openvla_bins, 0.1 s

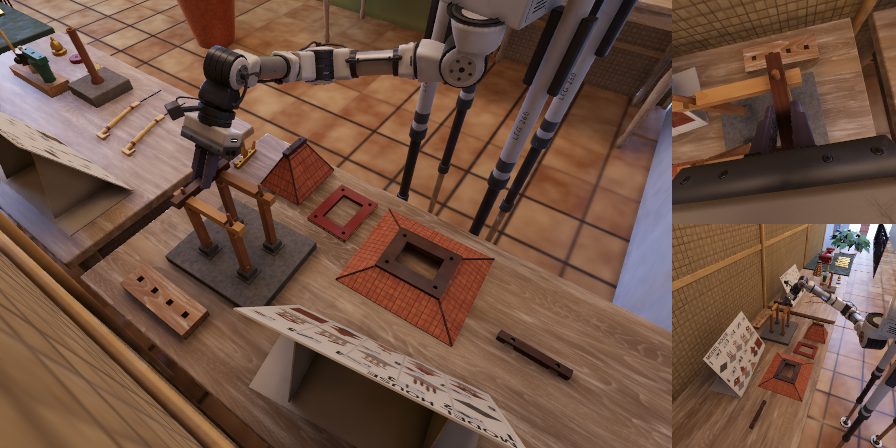R -275 -90 775, -33 88 34, -83 -44 33, 17. Base. Camera 776, 0 -62 -78

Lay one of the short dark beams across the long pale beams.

128 128 128 128 128 128 0 128 128 128
